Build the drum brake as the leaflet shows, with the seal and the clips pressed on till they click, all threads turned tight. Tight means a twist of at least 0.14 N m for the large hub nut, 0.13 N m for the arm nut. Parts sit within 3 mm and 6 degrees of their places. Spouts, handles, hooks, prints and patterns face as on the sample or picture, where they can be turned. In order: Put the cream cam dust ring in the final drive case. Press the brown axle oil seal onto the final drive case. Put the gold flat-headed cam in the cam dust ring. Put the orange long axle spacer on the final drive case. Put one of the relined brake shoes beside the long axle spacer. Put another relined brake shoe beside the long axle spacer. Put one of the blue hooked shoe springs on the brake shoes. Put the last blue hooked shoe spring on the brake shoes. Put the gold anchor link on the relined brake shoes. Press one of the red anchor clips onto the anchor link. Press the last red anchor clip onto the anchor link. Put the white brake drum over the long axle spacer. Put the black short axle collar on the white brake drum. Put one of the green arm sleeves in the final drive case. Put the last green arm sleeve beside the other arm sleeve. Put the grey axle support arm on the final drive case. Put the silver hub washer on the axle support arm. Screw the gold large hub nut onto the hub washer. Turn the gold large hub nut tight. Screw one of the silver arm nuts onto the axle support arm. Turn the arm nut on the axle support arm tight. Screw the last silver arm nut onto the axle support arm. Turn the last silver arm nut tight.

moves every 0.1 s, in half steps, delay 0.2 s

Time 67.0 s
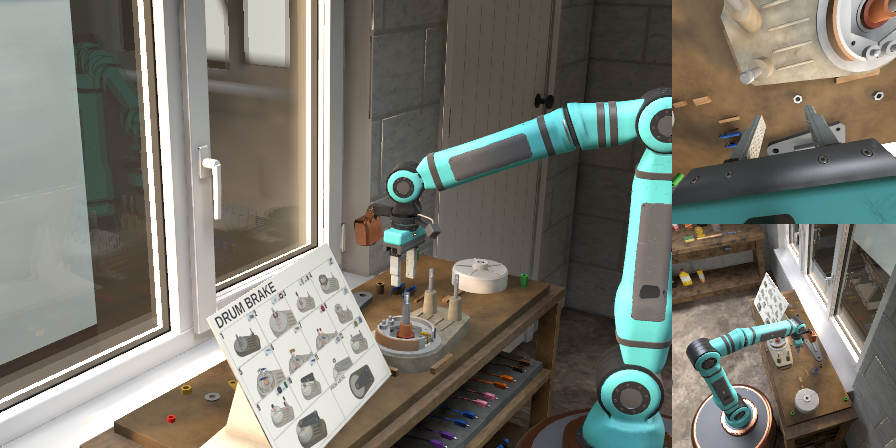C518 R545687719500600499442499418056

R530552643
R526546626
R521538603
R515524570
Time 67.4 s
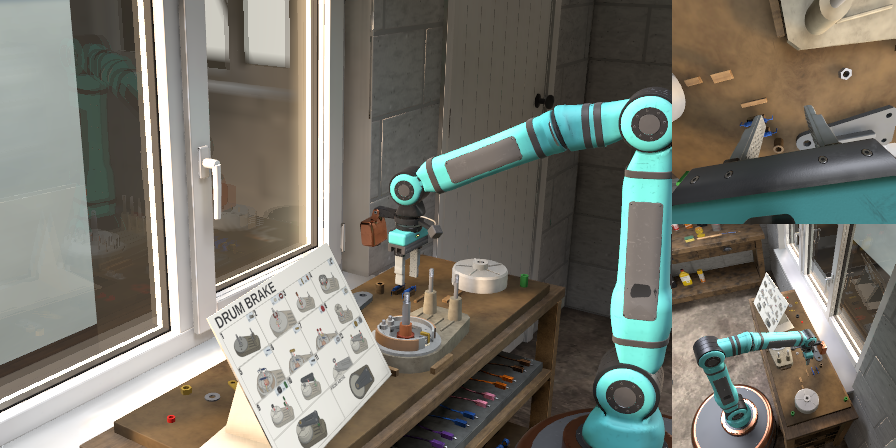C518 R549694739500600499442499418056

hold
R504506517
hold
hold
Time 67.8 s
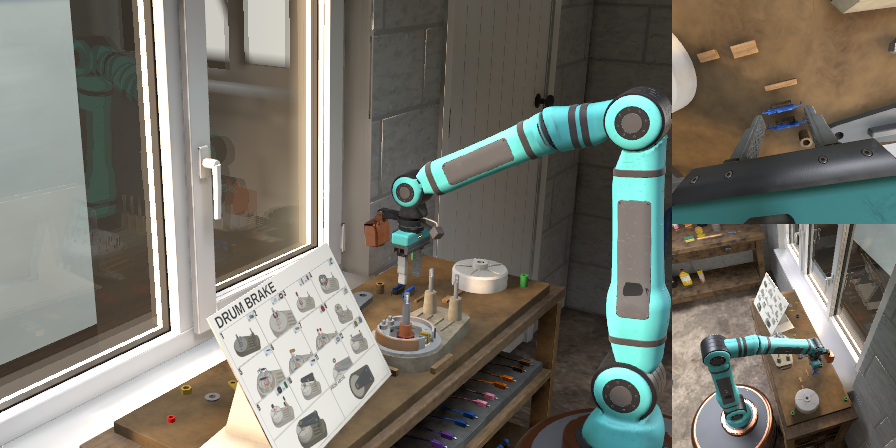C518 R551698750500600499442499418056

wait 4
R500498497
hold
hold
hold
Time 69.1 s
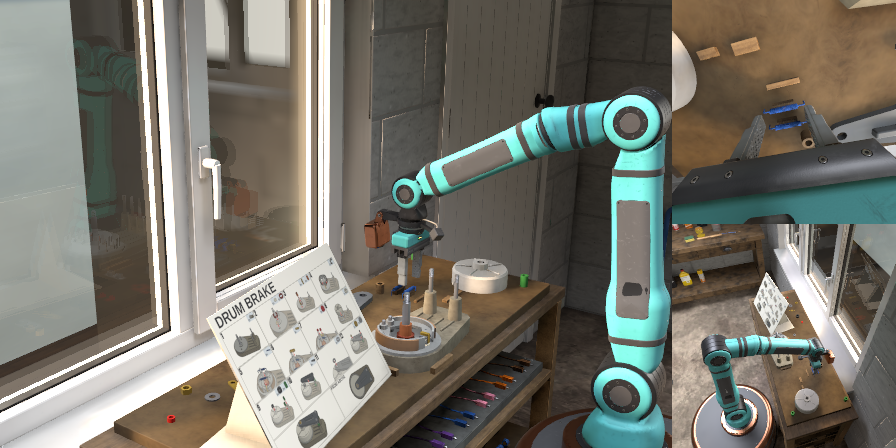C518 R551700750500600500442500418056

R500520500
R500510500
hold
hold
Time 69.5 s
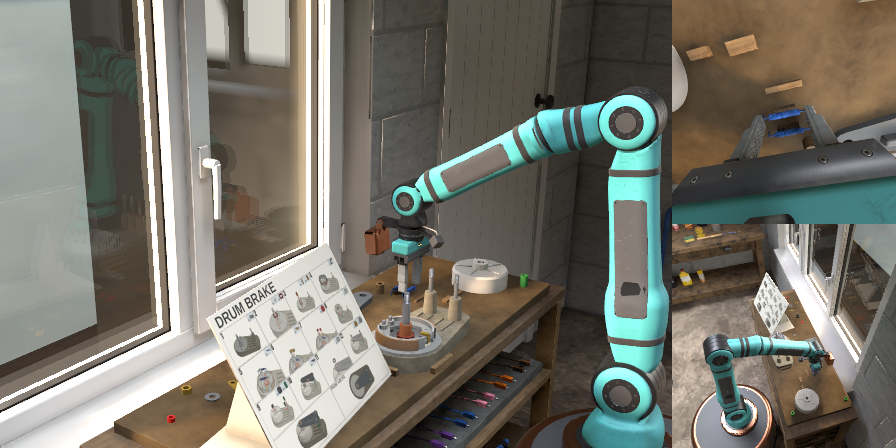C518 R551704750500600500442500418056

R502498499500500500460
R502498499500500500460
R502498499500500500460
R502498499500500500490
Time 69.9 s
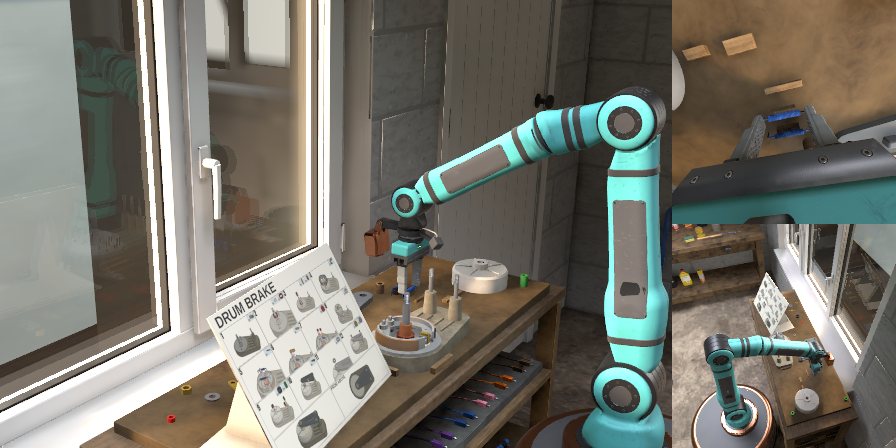C518 R551704750500600500442500418043

R502498499500500500490
R502498499500500500490
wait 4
R502486499
R501470494
R501446477
R499428454
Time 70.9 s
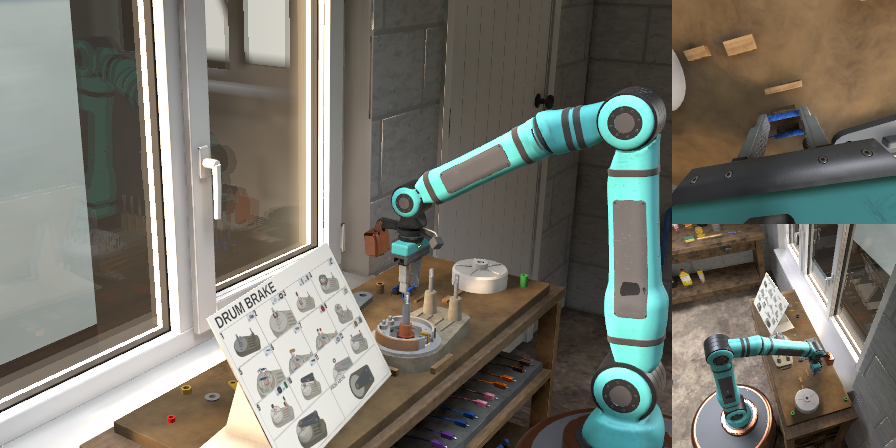C518 R551703750500600500442500418043

R499418422
R498416396
R499420381
R498420372
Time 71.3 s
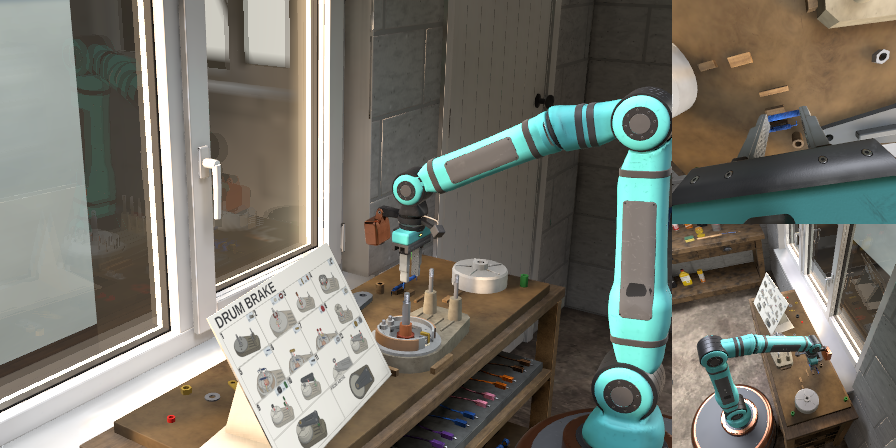C518 R550692740500600500442500418043

R498420369
R497420367
R497422367
R496426366
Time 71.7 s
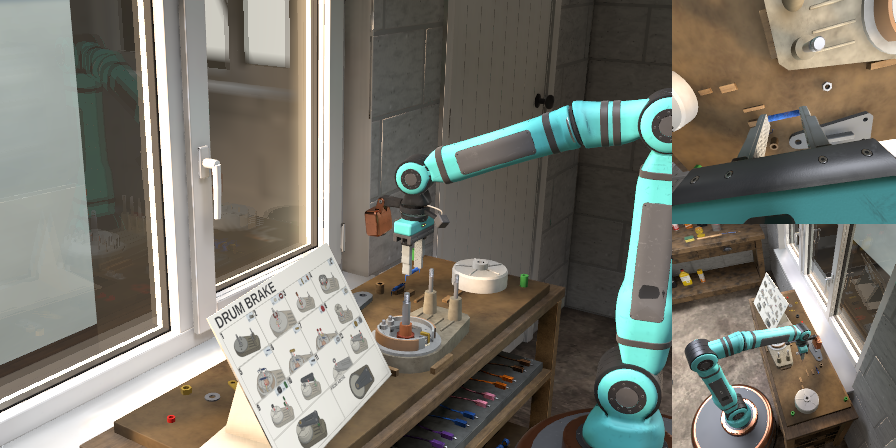C518 R550679720500600501442501418043

R498434362
R497446357
R496456353
R498468352
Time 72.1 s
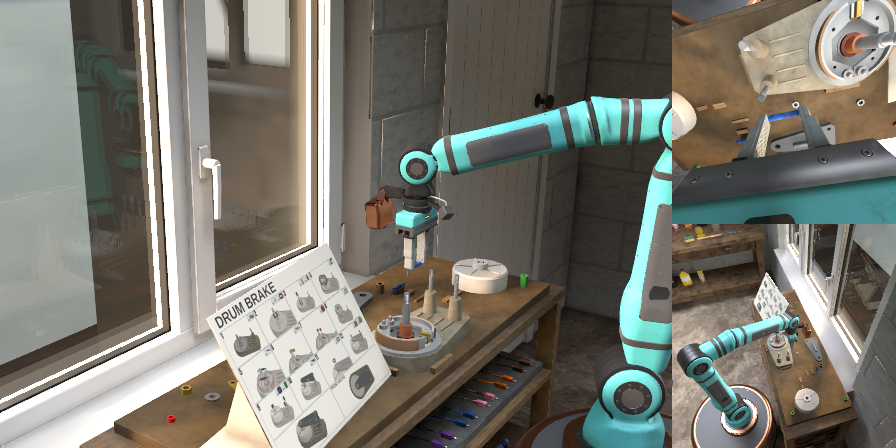C518 R549669699500600501442500418043

R498488355
R498510362
R497548382
R497580406
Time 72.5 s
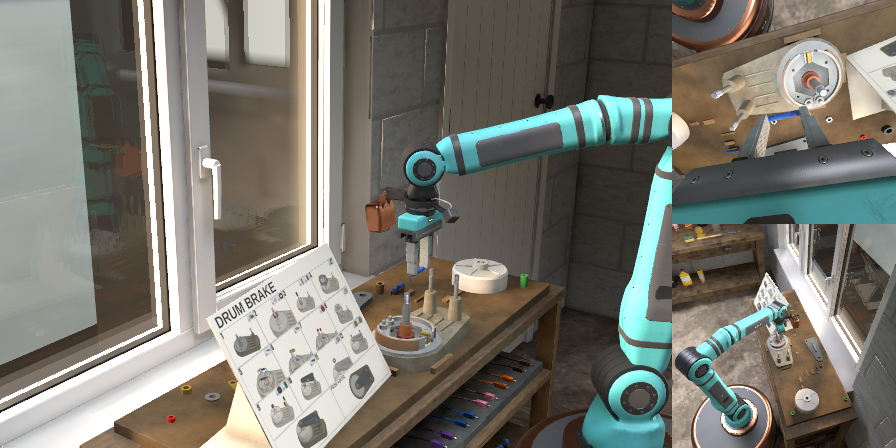C518 R548666676500600501442501418043

R499604437
R500608461
R502592482
R501568492
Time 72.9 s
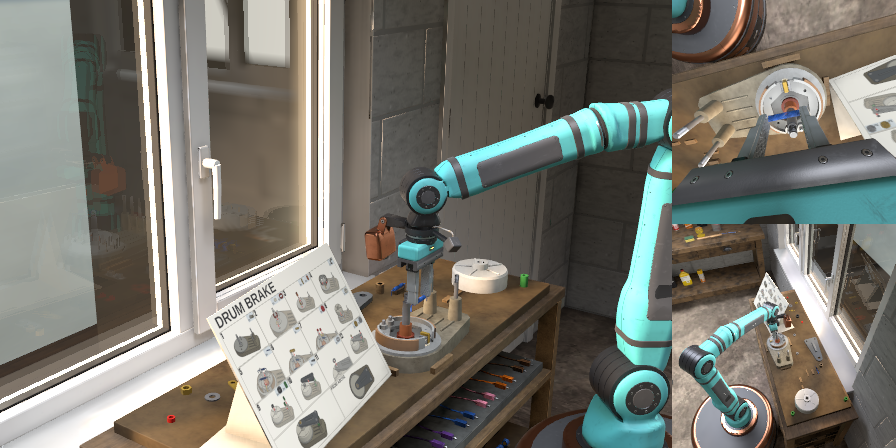C518 R548680664500600500442500418043

R503540498
hold
hold
hold
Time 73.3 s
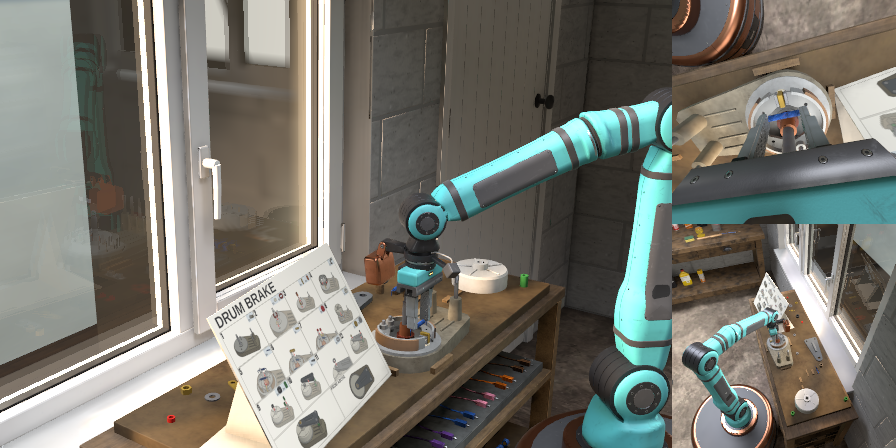C518 R548689663500600500442500418043

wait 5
R503496500
hold
hold
R501500502499500498500
R501502502498500497500
R500506503497500495500
R501508502
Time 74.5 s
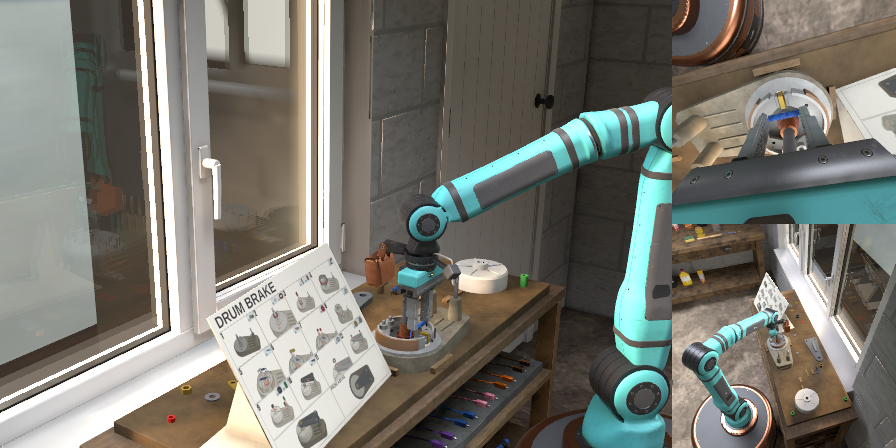C518 R548689663501600500442500418043

R501512502498500497500
R501514502
R501516502
R503518500
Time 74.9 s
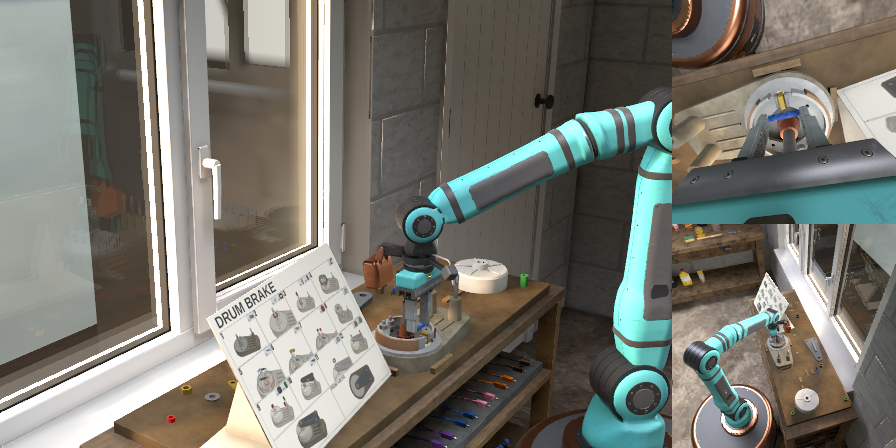C518 R548691663503600498442500418043

R503524500
R503526500
R503528500
R503528500
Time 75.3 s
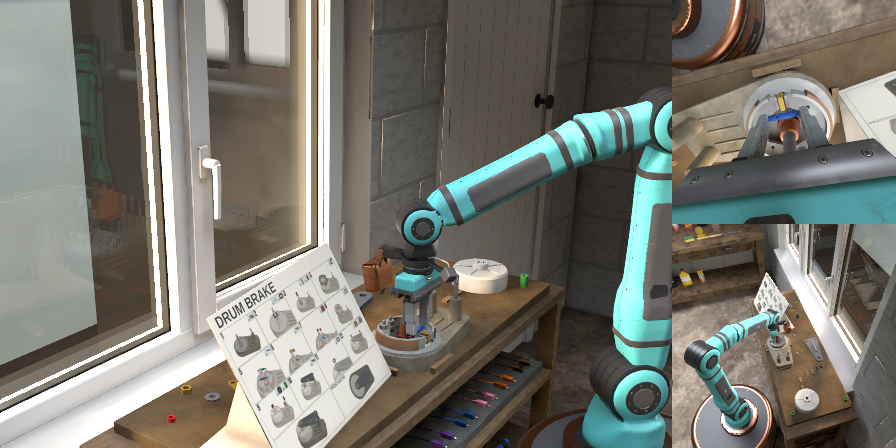C518 R548692663503600498442500418043

hold
R503524500
hold
hold
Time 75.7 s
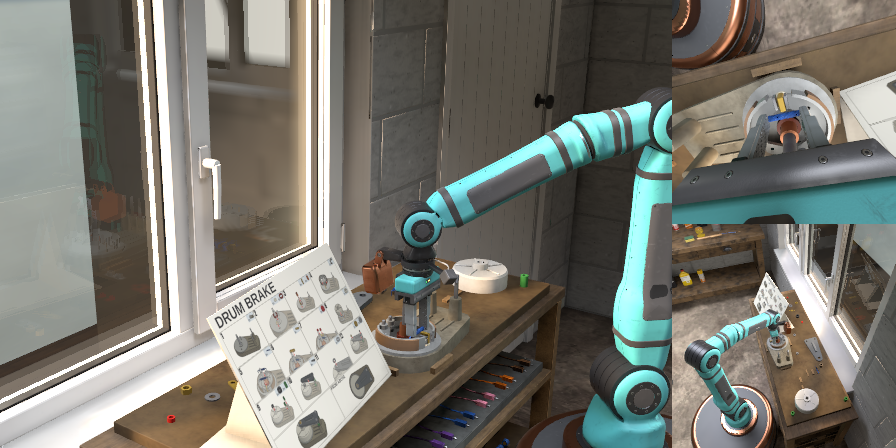C518 R547693663503600497442499418043

R503514500
R503508500
R503504500
R503500500
R503498500
R503498500500500500510
R504498499500500500507
hold
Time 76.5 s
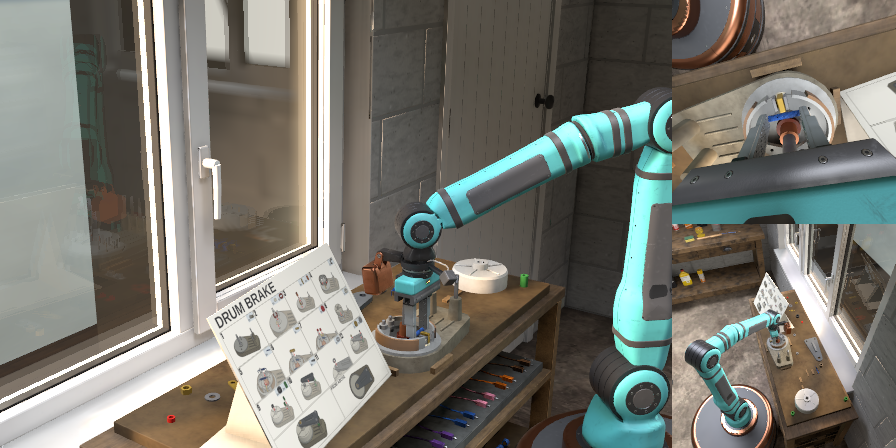C518 R547693663503600498442500418043

hold
R503494500
R503474500
R503448500
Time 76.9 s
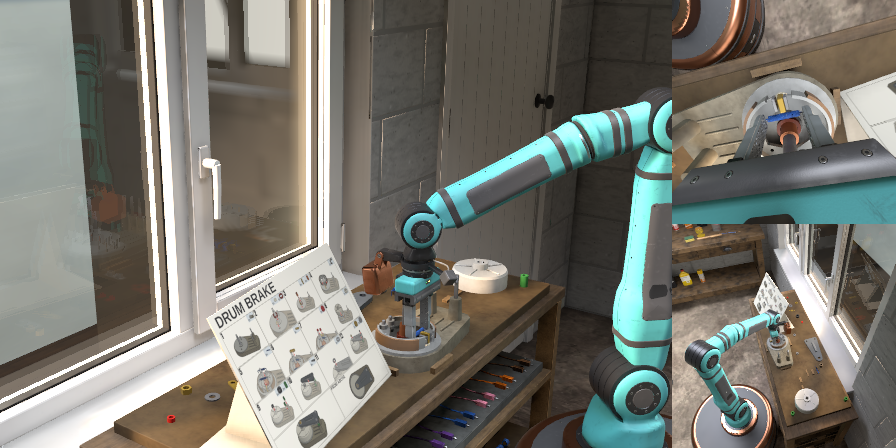C518 R548693663503600498442500418050

R502418499
R501398502500500500506
R502390516
R501394536501500502500
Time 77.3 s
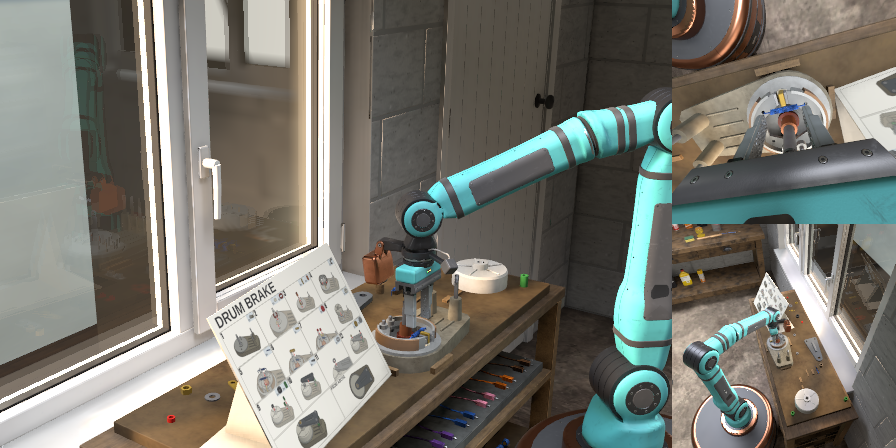C518 R548683663503600498442500418056

R500422573
R498456609
R497494634
R498522643501500502500
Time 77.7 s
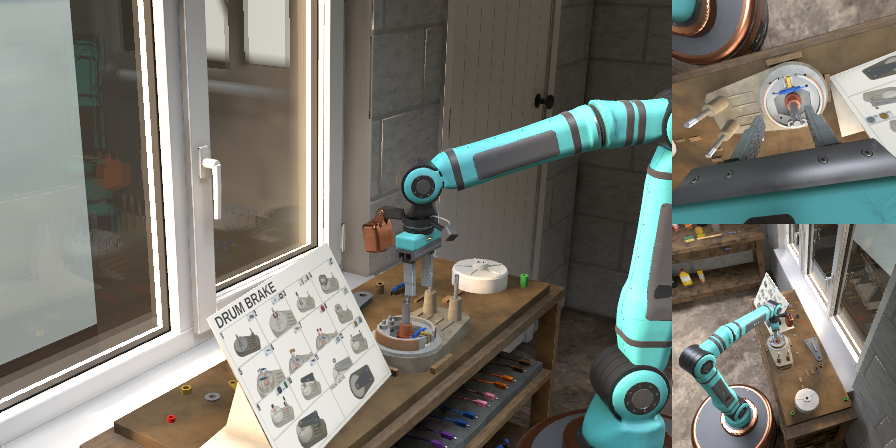C518 R547670672503600498442500418056

R498540646
R498550646
R498554646
R498556646504500502500
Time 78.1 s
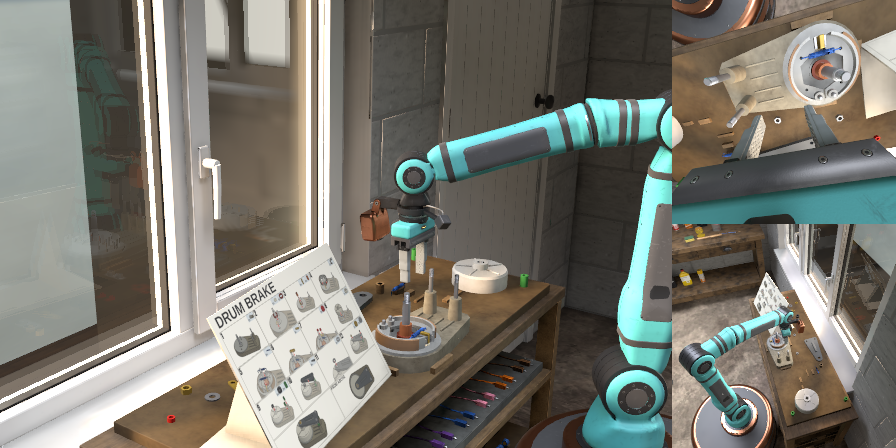C518 R546674695502600498442499418056

R498556646
R498556646
R498558646504498502500
R498558646
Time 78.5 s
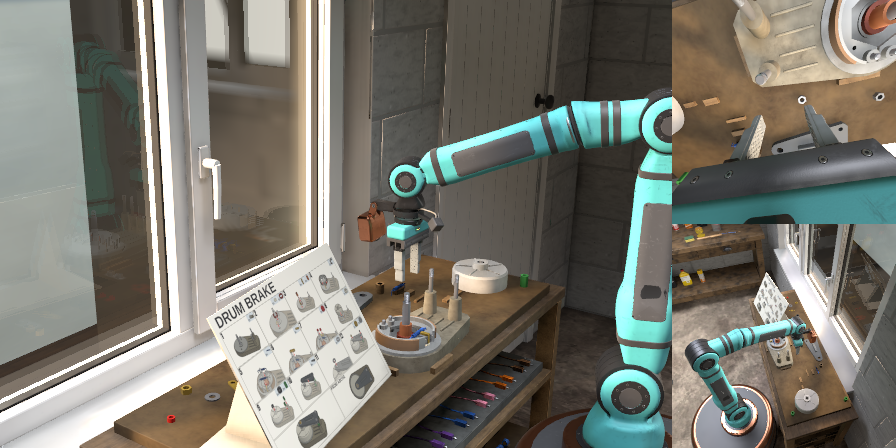C518 R545684720501600498442499418056

R498558646
R498556643
R497550632
R497544612
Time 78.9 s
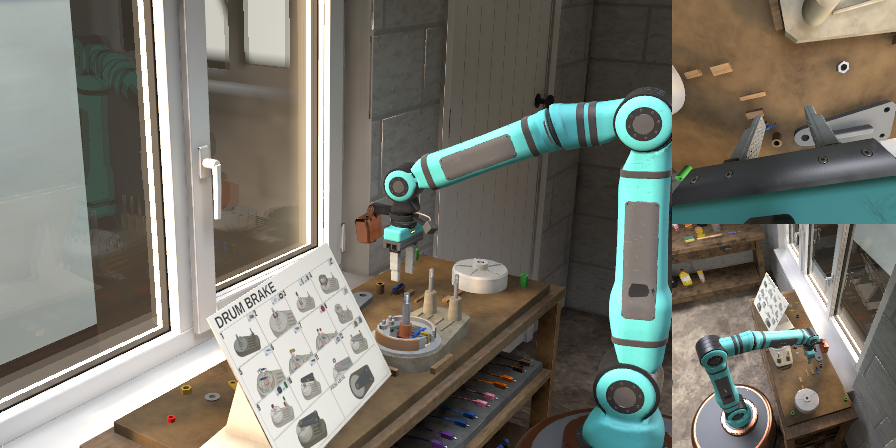C518 R545692740501600499443500418056

R499528576502500503500
hold
hold
hold
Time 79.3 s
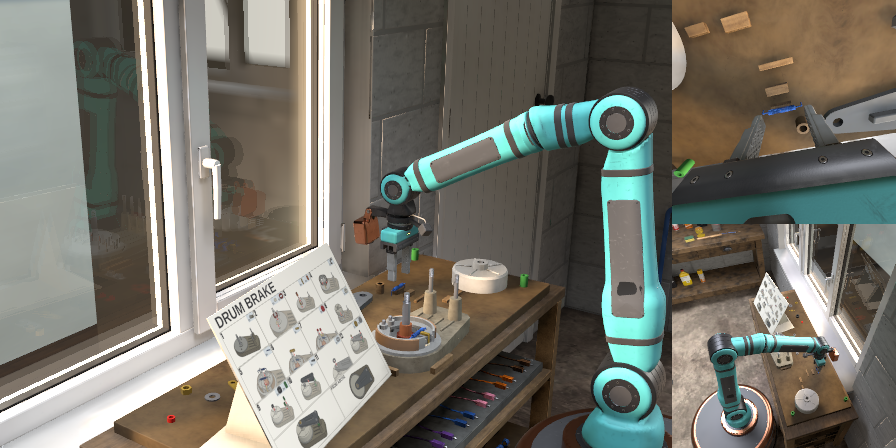C518 R544698755500600499443499418056

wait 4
R500498497
hold
hold
hold
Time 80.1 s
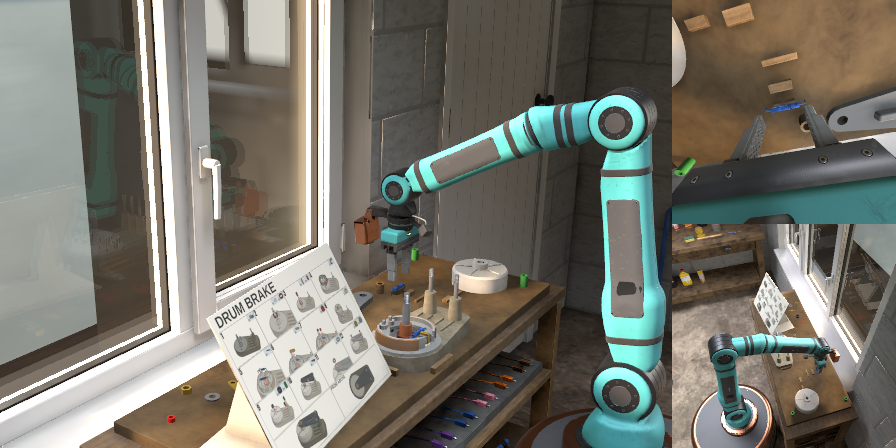C518 R544698755500600500443500418056

hold
R502506499
R500514497
R500526497
R499532498500502500500
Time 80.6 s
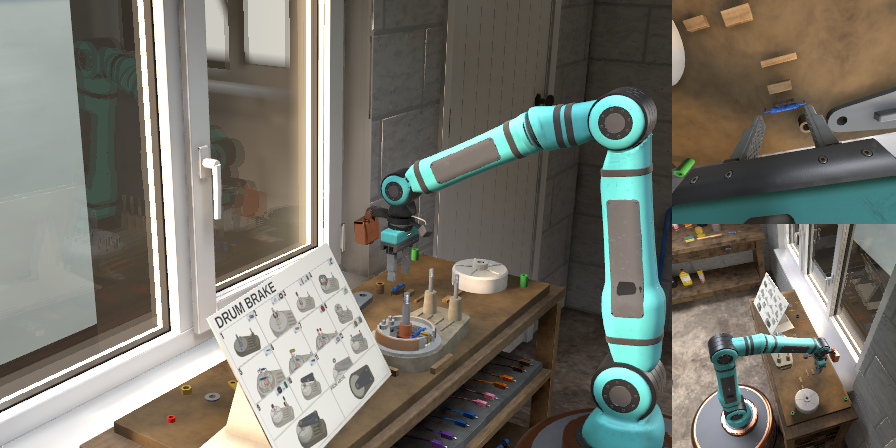C518 R544699755500600500443500418056

R500528500
R500520500
R502510499
hold
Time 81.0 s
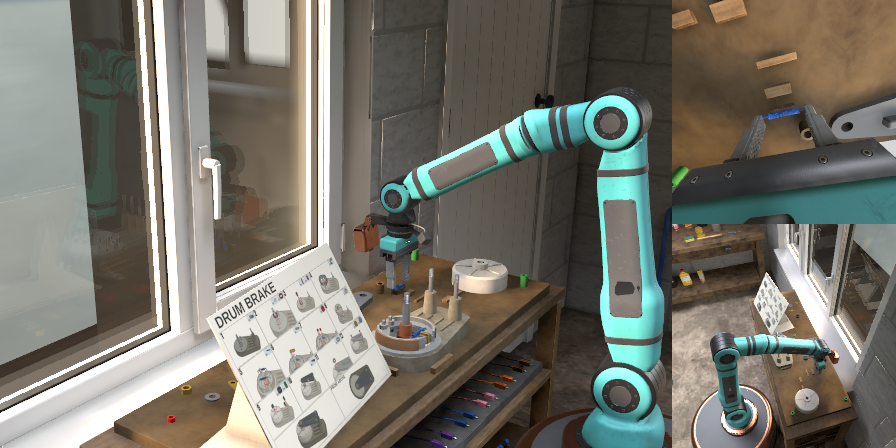C518 R544704755500600500442500419056

hold
R502500499500500500460
R502498499500500500460
R502498499500500500460
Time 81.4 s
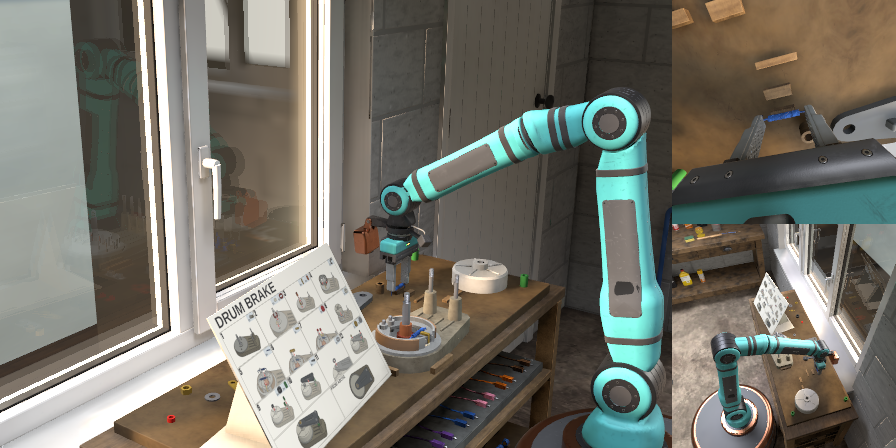C518 R544705755500600500442500419046

R503498500500500500490
R503498500500500500490
R503498500500500500490
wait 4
R500474497500498500500
R500454493500492500500
R498446472500472500500
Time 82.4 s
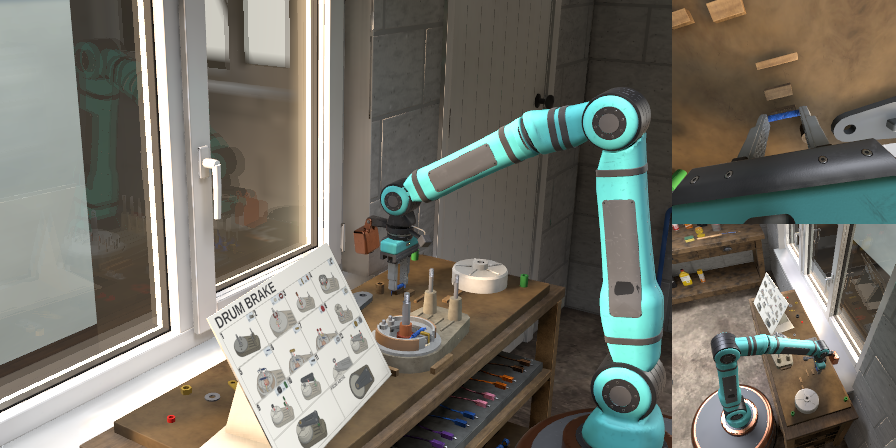C518 R544705755500600500442500419043

R496452452500448500500
R493466431500428500500
R493474420500414500500
R493480414500410500500
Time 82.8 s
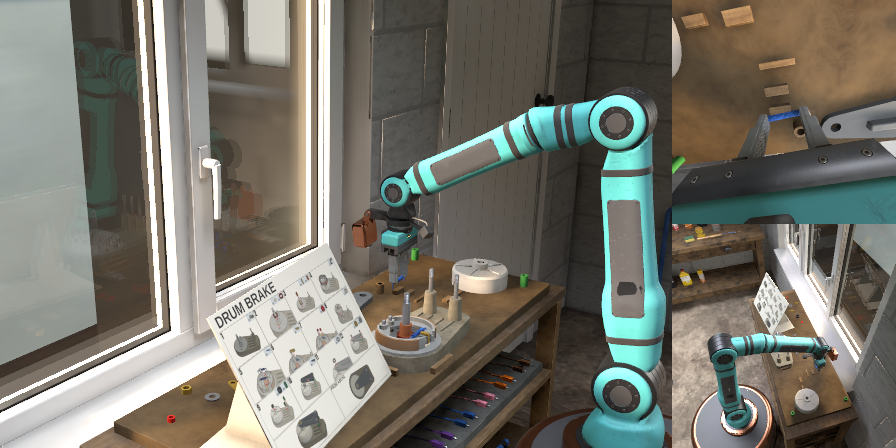C518 R544697750500600500457500410043

R492480413500406500500
R493482412498406500500
R493482412498406500500
R494482413498406500500
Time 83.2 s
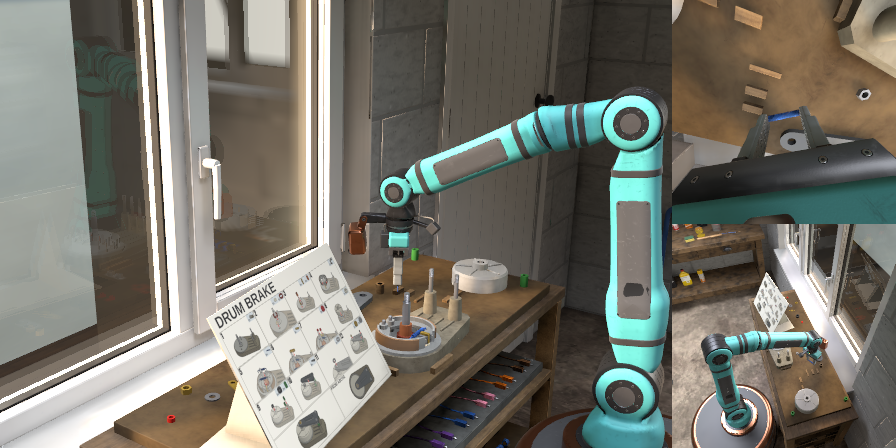C518 R542694735500600501512501401043

R493482412498406500500
R492482413498406499500
R491482413498406499500
R493482412499406502500
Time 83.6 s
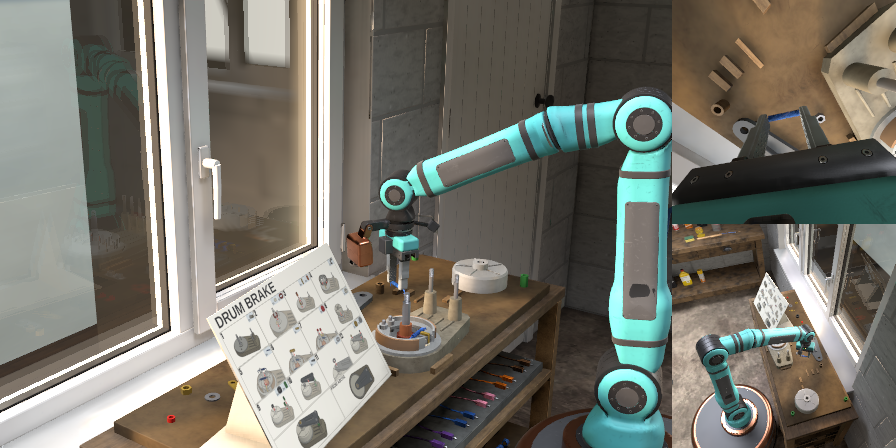C518 R541692723500600500554500416043

R493482412499406501500
R493480414498408501500
R492480414499408498500
R493480414499406498500
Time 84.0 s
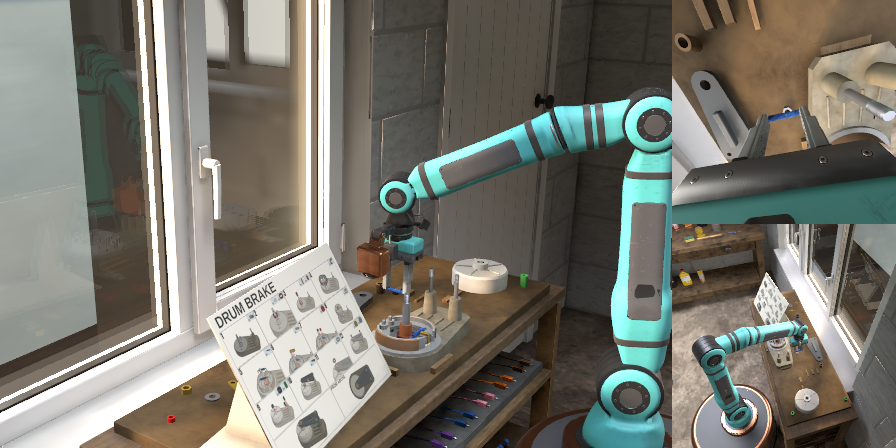C518 R539689709500600500589500454043

R493482412500406500500
R492482412498406500500
R494482412498406500500
R493482413498406500500
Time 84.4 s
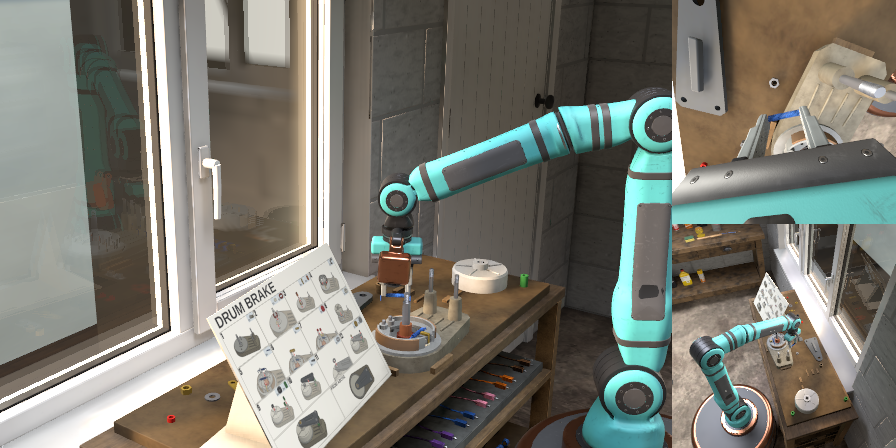C518 R538686694500600501599500510043

R494482414500406500500
R494488414500406500500
R495498417500412500500
R495518435498430499500
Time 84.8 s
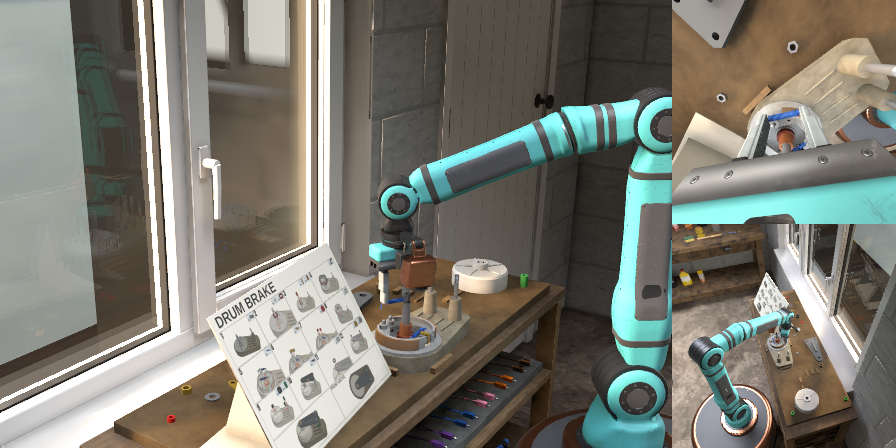C518 R536684682500600501585500553043

R497534456499454499500
R499532477500476500500
R501520492
R503508498500496500500
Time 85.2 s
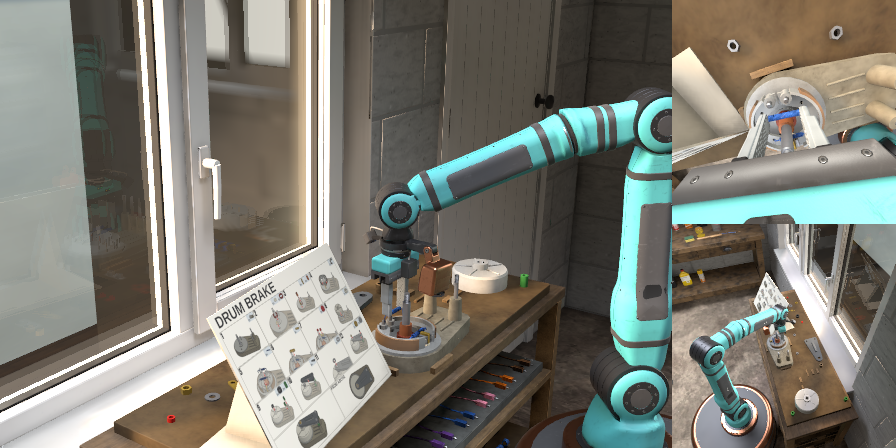C518 R535688672501600501559499581043

hold
hold
hold
hold
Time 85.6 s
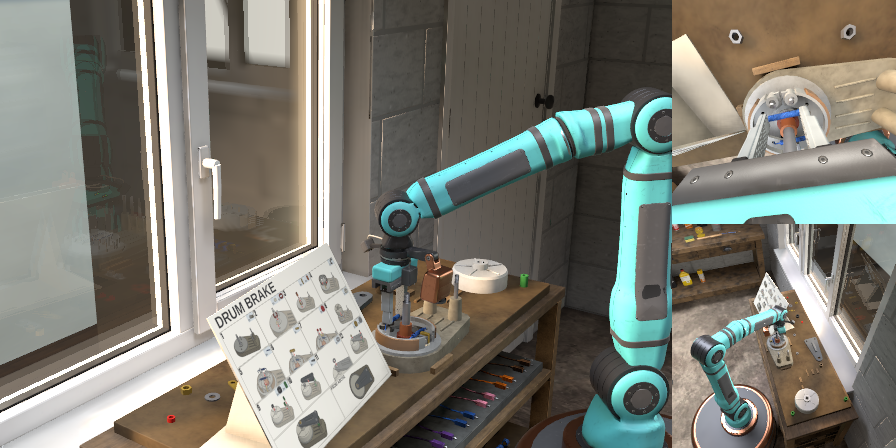C518 R535689671501600501557499582043

hold
R501496502
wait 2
R504498502500500503500
R504502502501500504500
R506504501503500505500
R504508499503500505500
R503510500
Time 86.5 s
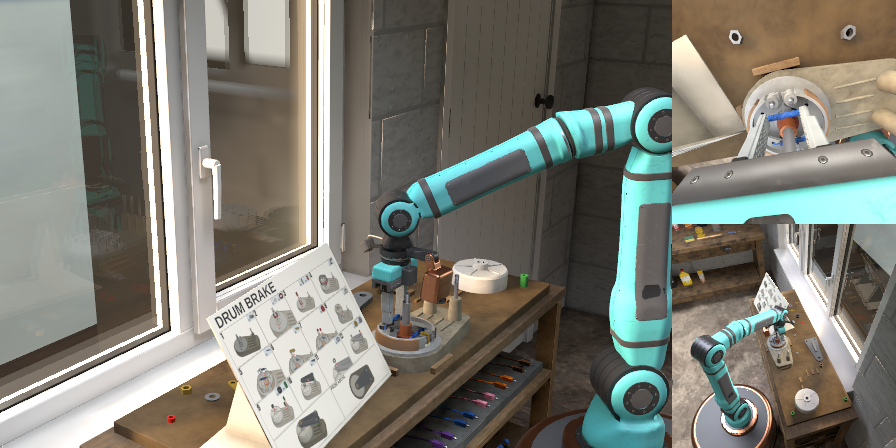C518 R535689671499600501557500582043

R503514500
R503516500
R503518500
R503522500
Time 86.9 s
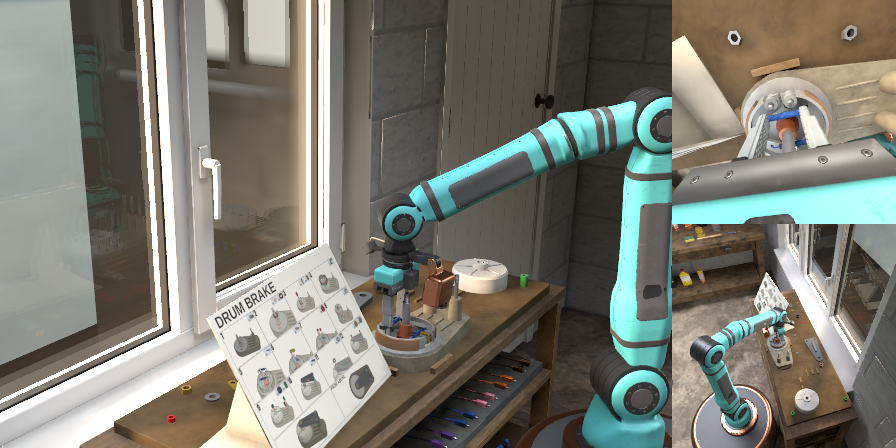C518 R536691671498600502557500582043

R503526500
R503528500
R503528500
R503526500
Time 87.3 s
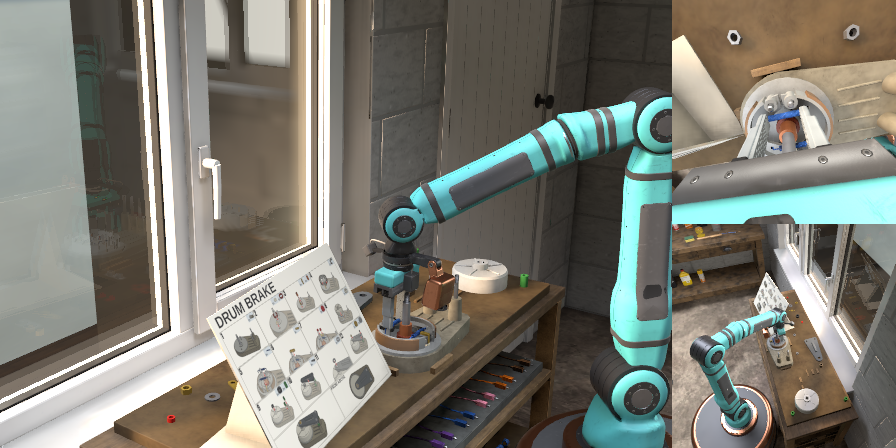C518 R536692671497600502557500582043

hold
R503498500
hold
R503498500500500500500
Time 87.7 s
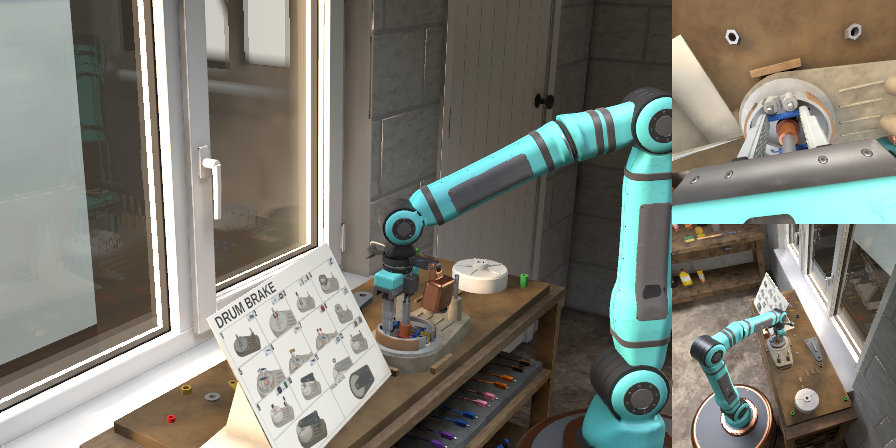C518 R535693671497600502557500582043

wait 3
R502496499
hold
hold
R503496500
R503496500500500500510
R503496500500500500507
hold
hold
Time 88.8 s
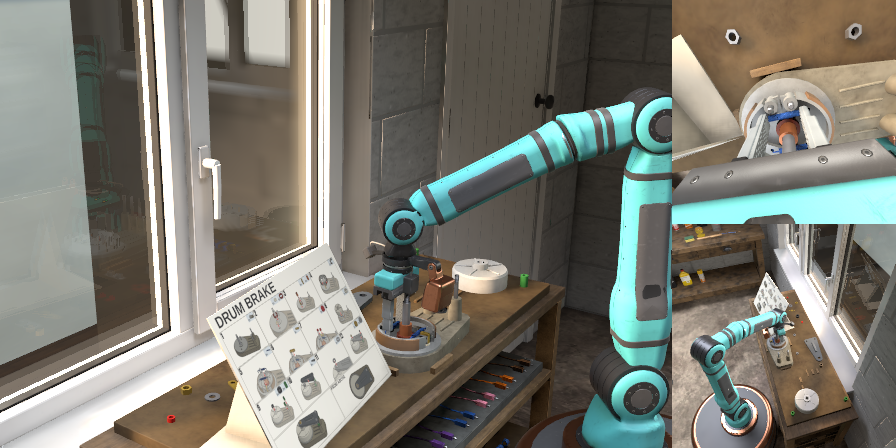C518 R536693671497600502557500582053

R503496500
R501484502
R501468504
R495442521500504500500
R489418537500506500500
